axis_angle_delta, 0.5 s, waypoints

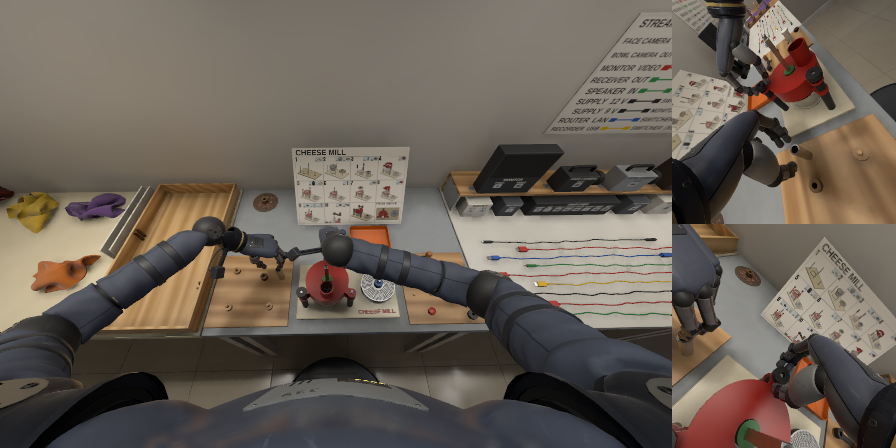R 470 27 988, 0 2 -100, 99 15 0, 23, tips 15 28 124, 23 66 125, 6 66 125, -10 41 57, -22 41 52. L 442 201 963, 0 0 -100, -18 98 0, 29, tips 15 -24 124, 24 -69 125, 7 -69 125, -10 -40 66, -21 -39 60. Base. Head 0 54. Camera 123 0 1624, 58 0 -81, 0 -100 0

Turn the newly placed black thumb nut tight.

right position: 0.1 0.0 0.0; rotation: -0.03 -0.01 -1.00 25.4; gripper: 2.6; thumb: -0.1 -0.1 0.0; index: 0.1 0.0 0.0; middle: 0.0 0.1 0.0; ring: 0.1 -0.1 0.0; little: 0.0 0.0 0.0
left position: 0.0 0.0 0.0; gripper: 3.0; thumb: 0.0 0.0 0.0; index: 0.0 0.0 0.0; middle: 0.0 0.0 0.0; ring: 0.0 0.0 0.1; little: 0.1 0.0 0.0
base: 0.0 0.0 0.0
